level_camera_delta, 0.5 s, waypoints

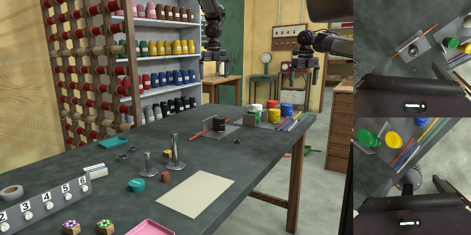R 597 177 1192, 0 100 0, 98 0 18, 110. L 175 126 1219, 0 100 0, 98 0 18, 110. Base. Camera 397, -1 26 97, 100 4 0

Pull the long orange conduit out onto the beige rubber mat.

R500500500500500500500 L500500500500500500500 B496528481
